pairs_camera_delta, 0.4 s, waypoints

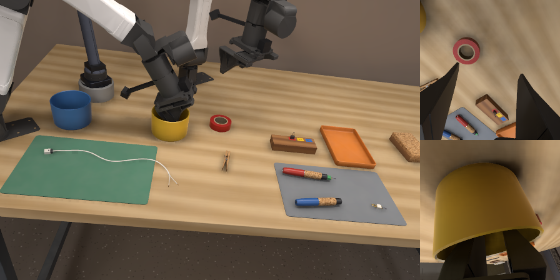R -100 -49 940, 38 71 60, 11 -68 73, 22. L 62 -202 961, -18 77 61, 73 -31 60, 75. Camera 1379, 13 -80 -59

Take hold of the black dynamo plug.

R: position x=+5 y=+4 z=+8 rotation rx=+0.7 ry=+0.9 rz=-0.5 | L: position x=+0 y=+0 z=+0 rotation rx=+0.0 ry=-0.1 rz=+0.0
